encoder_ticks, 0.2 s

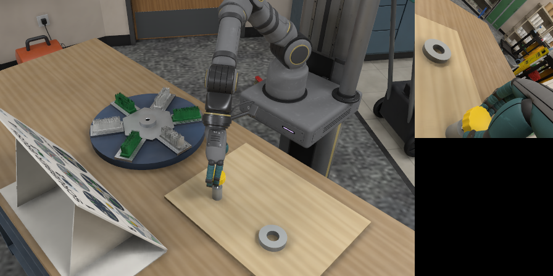R joints 24 40 56 87 -37 35 4, 571 196 80, 0 0 -100, 82 58 0, 31, tips 14 17 105, 14 61 105, 2 60 105. Torso joints 490. Base. Camera 1036 654 726, -53 -56 -63, -73 69 0
2316,2507,2690,3034,1625,2443,2094,31,14,17,105,14,61,105,2,60,105,490,0,0,2048

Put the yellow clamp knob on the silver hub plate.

2441,2511,2824,3021,1699,2482,1929,17,17,54,88,17,35,95,4,46,100,490,0,0,2048
